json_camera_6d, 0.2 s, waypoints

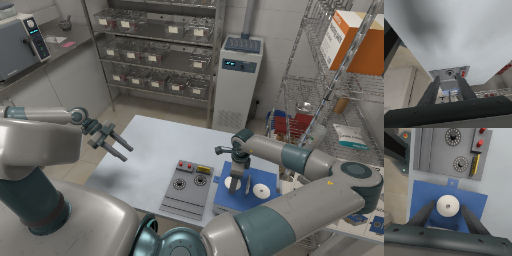R 180 236 949, -2 74 68, 25 -65 72, 84. L -294 117 981, 67 65 35, 25 -65 72, 50. Base. Camera 912, 2 -74 -68
{"right": {"position": [0.180, 0.236, 0.949], "rotation": [-0.967, -0.185, 0.176, 0.254, -0.650, 0.717], "gripper": 0.084}, "left": {"position": [-0.294, 0.117, 0.981], "rotation": [-0.696, 0.397, 0.599, 0.249, -0.648, 0.720], "gripper": 0.050}, "base": [0.000, 0.000, 0.000]}

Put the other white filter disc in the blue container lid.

{"right": {"position": [0.180, 0.231, 0.945], "rotation": [-0.967, -0.186, 0.175, 0.255, -0.651, 0.716], "gripper": 0.085}, "left": {"position": [-0.294, 0.117, 0.981], "rotation": [-0.695, 0.398, 0.599, 0.249, -0.648, 0.720], "gripper": 0.050}, "base": [0.000, 0.000, 0.000]}
